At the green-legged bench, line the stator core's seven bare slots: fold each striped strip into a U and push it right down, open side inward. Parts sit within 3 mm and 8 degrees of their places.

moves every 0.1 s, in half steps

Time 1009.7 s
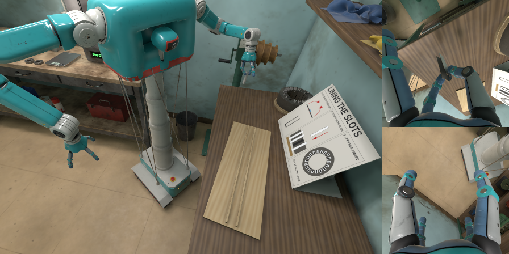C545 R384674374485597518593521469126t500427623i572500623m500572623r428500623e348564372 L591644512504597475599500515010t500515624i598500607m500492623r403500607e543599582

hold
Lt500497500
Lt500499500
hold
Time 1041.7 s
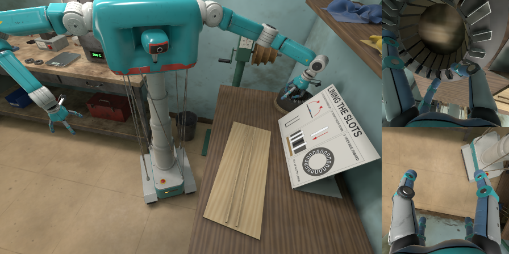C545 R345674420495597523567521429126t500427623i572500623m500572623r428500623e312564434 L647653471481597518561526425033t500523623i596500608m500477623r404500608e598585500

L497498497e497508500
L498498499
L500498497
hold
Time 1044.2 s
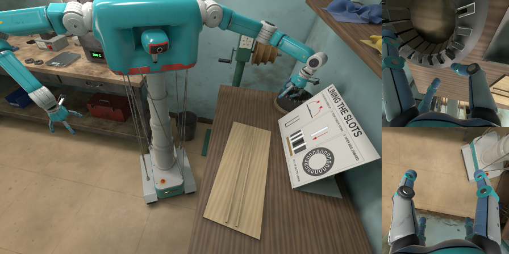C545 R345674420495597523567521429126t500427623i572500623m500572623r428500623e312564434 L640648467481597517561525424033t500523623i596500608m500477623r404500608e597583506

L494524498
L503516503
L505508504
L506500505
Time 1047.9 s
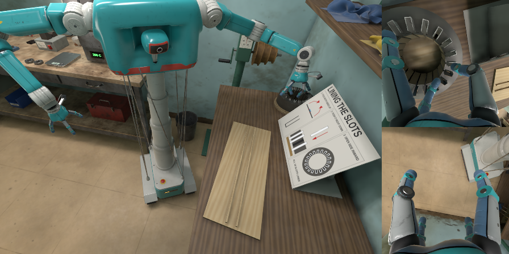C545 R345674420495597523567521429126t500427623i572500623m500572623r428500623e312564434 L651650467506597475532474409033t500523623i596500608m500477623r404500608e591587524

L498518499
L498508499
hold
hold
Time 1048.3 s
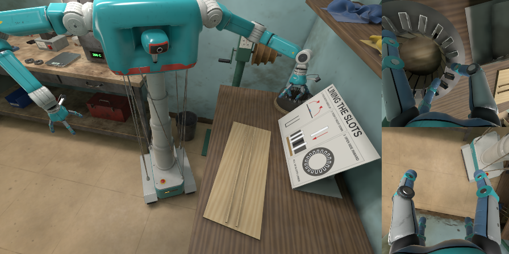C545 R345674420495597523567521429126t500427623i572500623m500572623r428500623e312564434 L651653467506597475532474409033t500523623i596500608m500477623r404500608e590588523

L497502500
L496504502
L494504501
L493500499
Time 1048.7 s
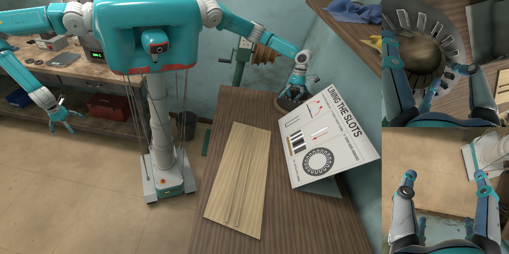C545 R345674420495597523567521429126t500427623i572500623m500572623r428500623e312564434 L650653467506597475532474409032t500523623i596500608m500478623r404500608e590589523

L493500499
L494500498
L493500496m500498501
L494500495
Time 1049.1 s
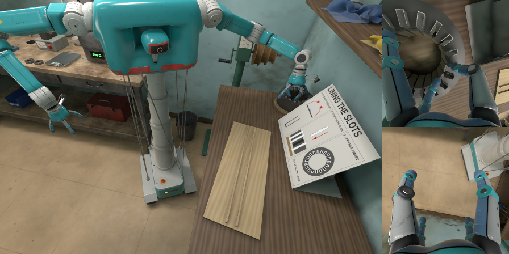C545 R345674420495597523567521429126t500427623i572500623m500572623r428500623e312564434 L650653467506597475532475409032t500523623i596500608m500478623r404500608e590588524

L494500492
Lm500498501
L492502494
L492502494
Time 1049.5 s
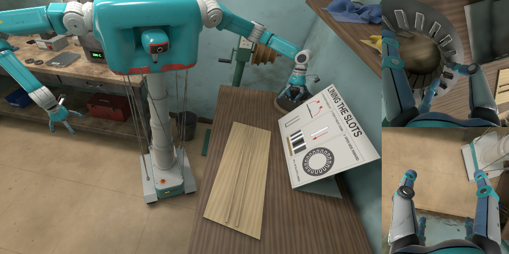C545 R345674420495597523567521429126t500427623i572500623m500572623r428500623e312564434 L650653466506597476531475408034t500523623i596500608m500476623r404500608e590588523

hold
hold
L493502496
L493502499m500501501
L494502501
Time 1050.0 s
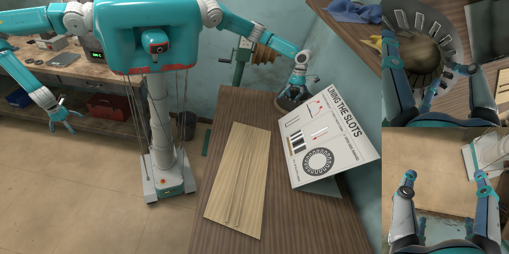C545 R345674420495597523567521429126t500427623i572500623m500572623r428500623e312564434 L650653466506597476531475408033t500523623i596500608m500477624r404500608e590588524

L494502501
L497502500
L499502502m500499500
L503500503
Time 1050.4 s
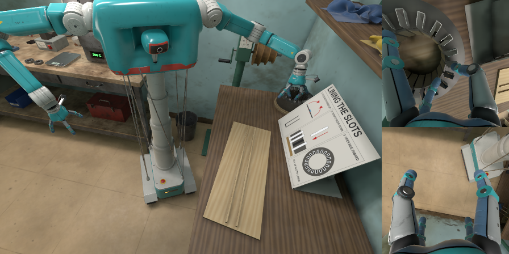C545 R345674420495597523567521429126t500427623i572500623m500572623r428500623e312564434 L650653467506597475532475409031t500523623i596500608m500478623r404500608e590588524

L506496502
L506486499m500498500
L500476497
L482480490
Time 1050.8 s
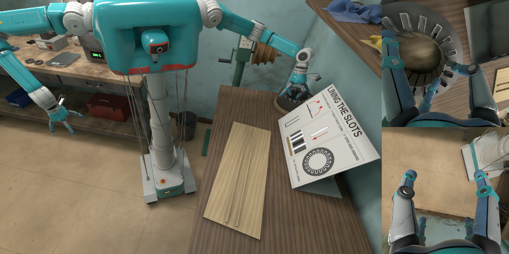C545 R345674420495597523567521429126t500427623i572500623m500572623r428500623e312564434 L650650466506597475532474409033t500523623i596500608m500477623r404500608e590587524

L466490485
L458496481
L461500481
L476510488
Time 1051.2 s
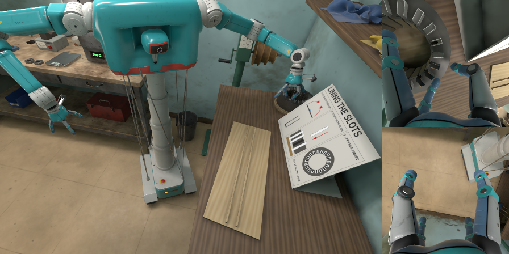C545 R345674420495597523567521429126t500427623i572500623m500572623r428500623e312564434 L642650463506597475532475409033t500523623i596500608m500476623r404500608e589586527

L491518495
L502516501
L506508502
L506502502
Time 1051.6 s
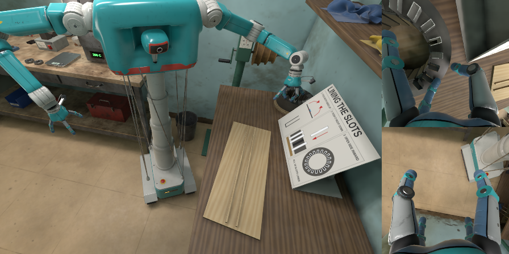C545 R345674420495597523567520429126t500427623i572500623m500572623r428500623e312564434 L642653462506597475532475409032t500523623i596500608m500478623r404500608e589588527

L507500504
hold
L503500503
L502500501
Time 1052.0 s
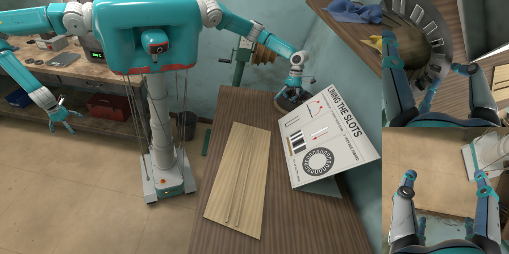C545 R345674420495597523567521429126t500427623i572500623m500572623r428500623e312564434 L643653463506597475532475409031t500523623i596500608m500478622r404500608e589588526

Lm500497501
L496498499
L491494498
L496486499m500497502
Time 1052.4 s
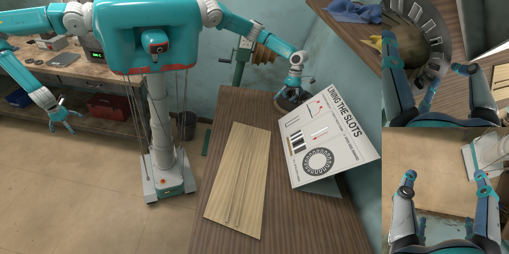C545 R345674420495597523567521429126t500427623i572500623m500572623r428500623e312564434 L642653463506597475532475409033t500523623i596500608m500476623r404500608e589588527

L502478504502500501500m500498501
L508474512511502506500m500501500
L512474520521502512500
L513474521526502516500
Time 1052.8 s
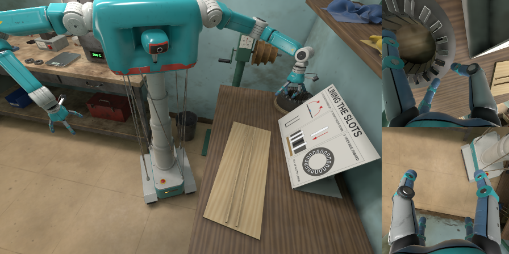C545 R345674420495597523567520429126t500427623i572500623m500572623r428500623e312564434 L644648466499599485533486407034t500523623i596500608m500476624r404500608e592583524

L514474524528502516500e525478458
L514474524528502516500e523482454
L512474526527502515500e519486456
L514476524527502515500e517488452
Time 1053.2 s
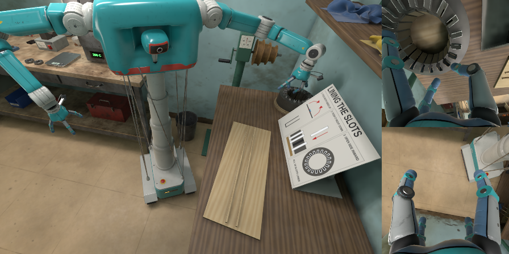C545 R345674420495597523567520429126t500427623i572500623m500572623r428500623e312564434 L646643472488599505531509405033t500523623i596500608m500477624r404500608e596579515

L512478523525502513500
L507484514516502508500
hold
hold
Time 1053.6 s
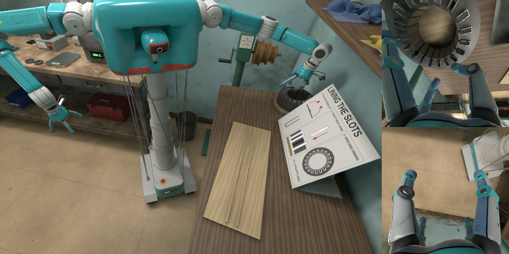C545 R345674420495597523567521429126t500427623i572500623m500572623r428500623e312564434 L647640474482597515530520406033t500523623i596500608m500477624r404500608e598578509

hold
hold
L500498500
hold
L500500500490506497500
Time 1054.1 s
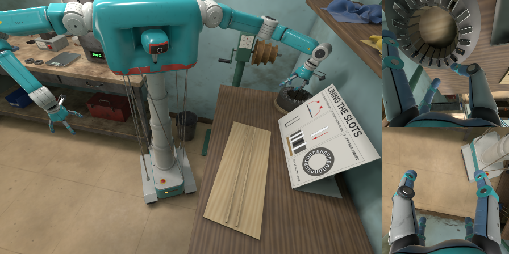C545 R345674420495597523567521429126t500427623i572500623m500572623r428500623e312564434 L647640474483598514529519406033t500523623i596500608m500477624r404500608e598578509

L501502498481514495500
L501502498478516492500
L503504497476516491500
L503504497475516492500
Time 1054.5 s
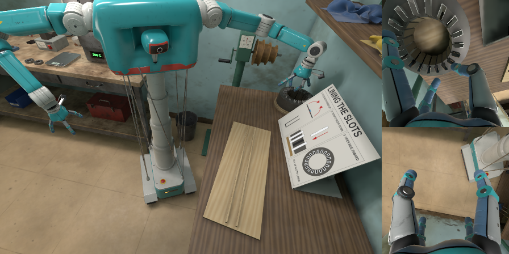C545 R345674420495597523567521429126t500427623i572500623m500572623r428500623e312564434 L648641473489599501520504402033t500523623i596500608m500477624r404500608e596577516

L501504496475518492500
L503512497476516491500
L503520497476516491500
L504524495476516491500
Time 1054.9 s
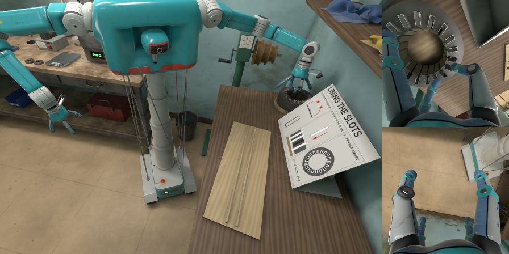C545 R345674420495597523567521429126t500427623i572500623m500572623r428500623e312564434 L648645472495598482505483402033t500523623i596500608m500477624r404500608e593580522

L504526495478516492500
L501530496485510496500
L500530497
L498526499
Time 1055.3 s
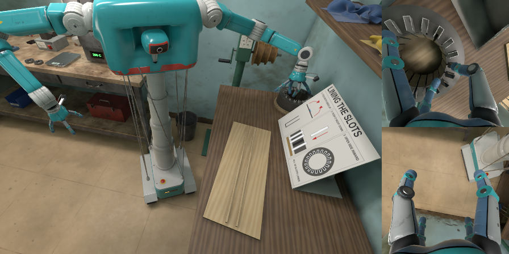C545 R345674420495597523567520429126t500427623i572500623m500572623r428500623e312564434 L649651471497597474499474403033t500523623i596500608m500477624r404500608e591586524

L497518500
L497508500
hold
hold
hold
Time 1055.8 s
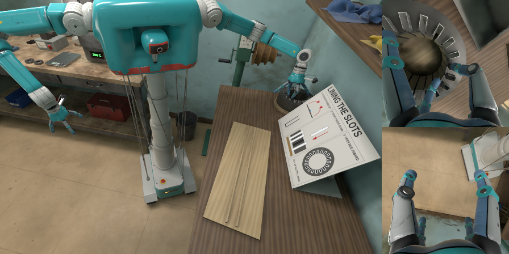C545 R345674420495597523567521429126t500427623i572500623m500572623r428500623e312564434 L649653471497597474499474403033t500523623i596500608m500477624r404500608e591587523

L497498500
L493498502
L493498502
L493498502
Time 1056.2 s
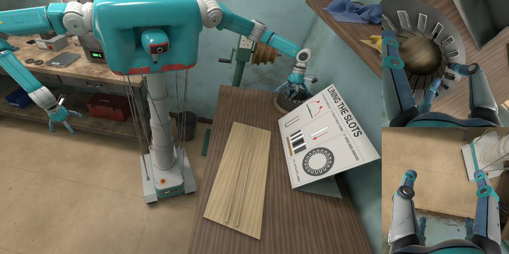C545 R345674420495597523567521429126t500427623i572500623m500572623r428500623e312564434 L648653471497597474499474403033t500523623i596500608m500477624r404500608e590587524

L490498502
L489498501
L487498500m500500499
L487498497
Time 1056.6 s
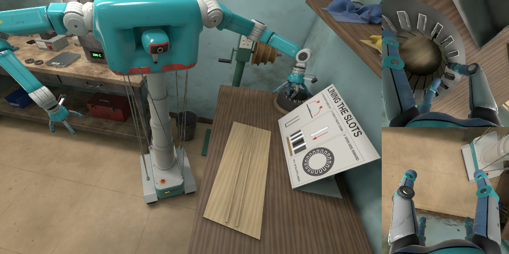C545 R345673420495597523567521429126t500427623i572500623m500572623r428500623e312564434 L648653471498597474498474403033t500523623i596500608m500477623r404500608e590587525

hold
L485498496
L484498497
hold
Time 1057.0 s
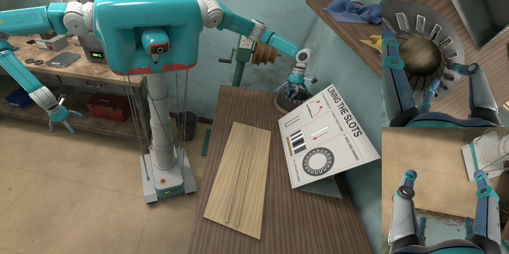C545 R345673420495597523567521429126t500427623i572500623m500572623r428500623e312564434 L648653470498597474498474403035t500523623i596500608m500474623r404500608e590586525

Lm500503499
Lm500504499
L486498501
L487498503m500505499
L489498504
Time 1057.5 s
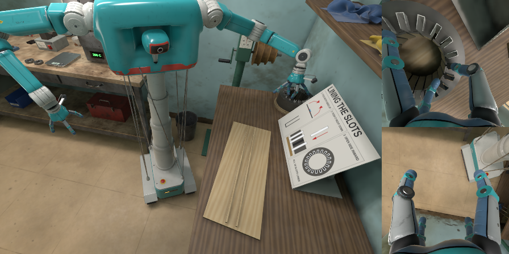C545 R345673420495597523567521429126t500427623i572500623m500572623r428500623e312564434 L648653471498597474497474403034t500523623i596500608m500476623r404500608e590586525

hold
L490498502m500504499
L493498502
L496496502
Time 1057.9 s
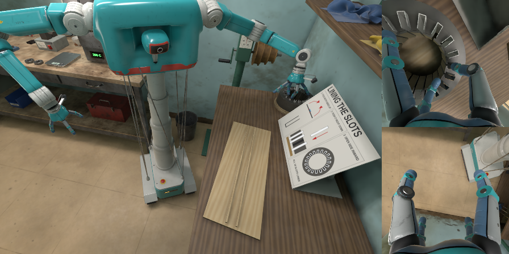C545 R345674420495597523567521429126t500427623i572500623m500572623r428500623e312564434 L648653471497597474498474403033t500523623i596500608m500477623r404500608e590587525

L502492501
L503482500
L497474497m500501500
L480480496m500498501
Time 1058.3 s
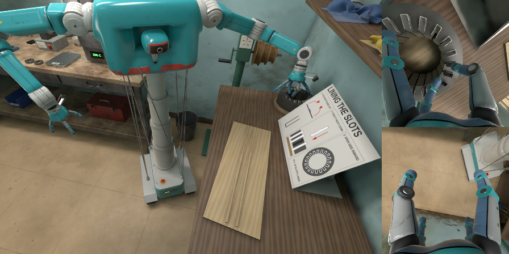C545 R345674420495597523567521429126t500427623i572500623m500572623r428500623e312564434 L648650471497597475499474403030t500523623i596500608m500480622r404500608e591585525

L461490496m500497501e487500528
L453498497e482506532
L456500497
L474510497
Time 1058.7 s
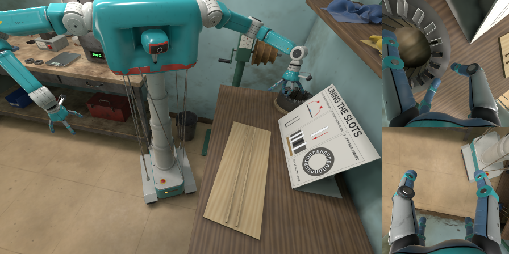C545 R345674420495597523567521429126t500427623i572500623m500572623r428500623e312564434 L639650470497597475499475403033t500523623i596500608m500477623r404500608e588585531

L491518498
L501516498
L506508499
L507502501
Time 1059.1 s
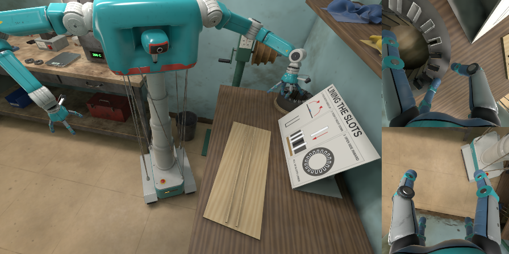C545 R345674420495597523567520429126t500427623i572500623m500572623r428500623e312564434 L639653470497597475499475403032t500523623i596500608m500478623r404500608e587587531

L507498501
L507498501
hold
Lm500498500
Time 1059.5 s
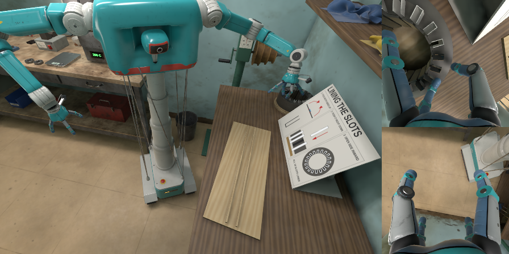C545 R345674420495597523567521429126t500427623i572500623m500572623r428500623e312564434 L640653470497597475499475403032t500523623i596500608m500478623r404500608e588587530

hold
L497498500
L492494501
L493484502m500499501
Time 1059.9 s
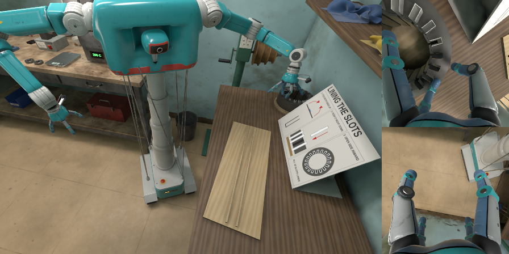C545 R345674420495597523567521429126t500427623i572500623m500572623r428500623e312564434 L639652470497597475499475403034t500523623i596500608m500476623r404500608e587586530

L500476503502500501500
L511474509513502503500m500501500
L518476515525502505500
L522474518530502504500
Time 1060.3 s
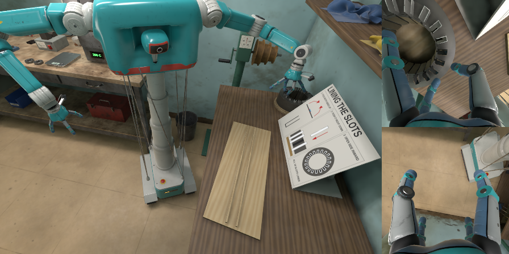C545 R345674420495597523567521429126t500427623i572500623m500572623r428500623e312564434 L641647472494599486499486401033t500523623i596500608m500476623r404500608e590582528

L520474519530502504500
L520474519532502506500
L520476519532502506500
L522474518530502504500
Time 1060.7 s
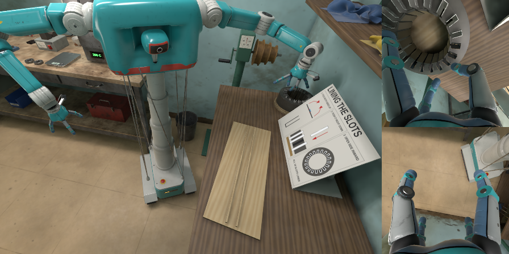C545 R345674420495597523567520429126t500427623i572500623m500572623r428500623e312564434 L645642477490599509497509400033t500523623i596500608m500477623r404500608e596576519

L519476518527502505500
L511484512519502503500
hold
hold
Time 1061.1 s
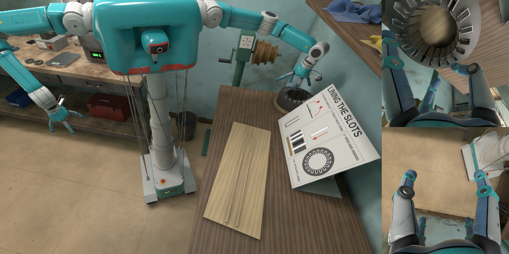C545 R345674420495597523567521429126t500427623i572500623m500572623r428500623e312564434 L647640479489597520496520402033t500523623i596500608m500477623r404500608e598574513

hold
hold
L501504493487498497500
L502512488474498497500
L503516487470498496500
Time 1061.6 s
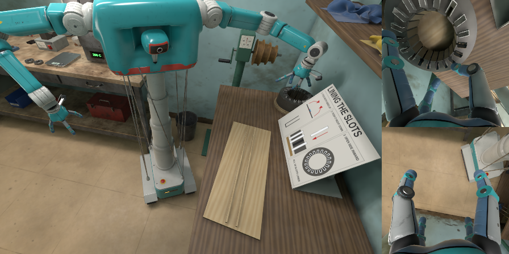C545 R345674419495597523567521429126t500427623i572500623m500572623r428500623e312564434 L648641477490599511497511401033t500523623i596500608m500477623r404500608e597574516

L502514486468498494500
L503514484468498494500
L503516484468498494500e483532527
L503516484470498496500
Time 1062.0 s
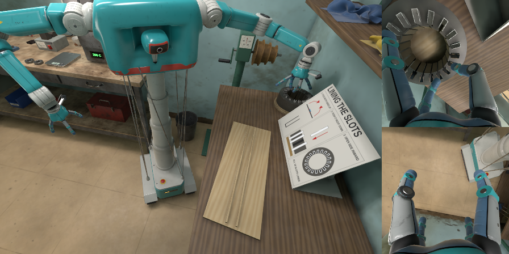C545 R345674420495597523567521429126t500427623i572500623m500572623r428500623e312564434 L648644474494599491498491400033t500523623i596500608m500477623r404500608e594579522

L502516488473498495500
L501522493481498497500
L500530497
L498528499
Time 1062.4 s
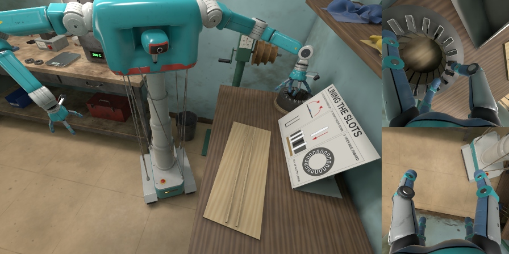C545 R345674420495597523567520429126t500427623i572500623m500572623r428500623e312564434 L649650472496597474499474403033t500523623i596500608m500477623r404500608e591585524

L497518500
L493510502
L490502502
L492498501
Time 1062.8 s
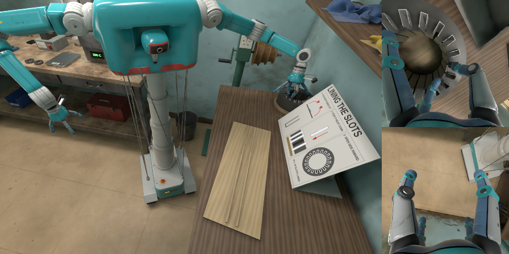C545 R345674420495597523567521429126t500427623i572500623m500572623r428500623e312564434 L648653472497597474499474403032t500523623i596500608m500477623r404500608e591586524

L492498501500500500500
L494498501
L493500502
Lm500498501
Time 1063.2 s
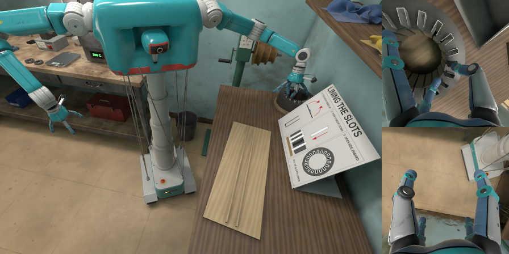C545 R345674420495597523567521429126t500427623i572500623m500572623r428500623e312564434 L647653472497597474499474403032t500523623i596500608m500478623r404500608e590586525

hold
hold
L497498500
L500496500
L499494502
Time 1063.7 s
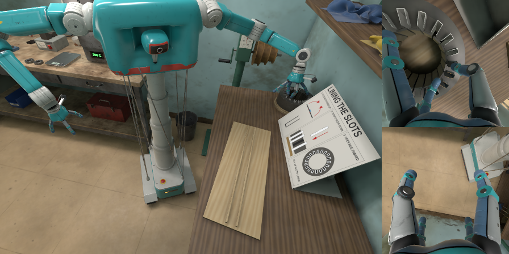C545 R345674420495597523567521429126t500427623i572500623m500572623r428500623e312564434 L647653471497597474499474403033t500523623i596500608m500477623r404500608e590586525

L499494502500500500500m500498500
L496496502
hold
hold
